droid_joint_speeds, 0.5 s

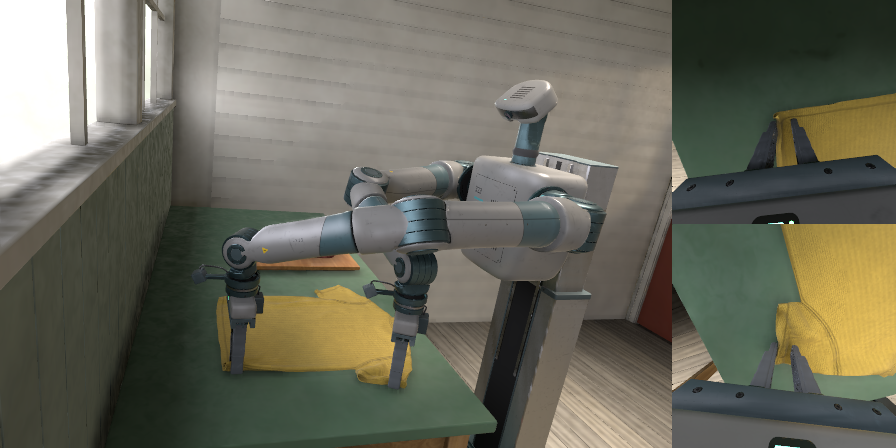R joints 89 -20 -105 76 -87 76 -57, 464 267 14, 0 0 -100, -46 -89 0, 25. L joints 93 13 -121 47 114 -70 29, 795 181 14, 0 -1 -100, 0 -100 1, 26. Torso joints 653. Base. Camera 897 1047 590, -30 -91 -28, -95 27 12

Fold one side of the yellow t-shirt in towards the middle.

[0.01, 0.01, -0.01, 0.04, -0.01, -0.01, 0.03, 0.92, 0.00, -0.01, 0.00, 0.01, -0.01, 0.00, 0.02, 0.92, 0.000, 0.000, 0.000, 0.000]
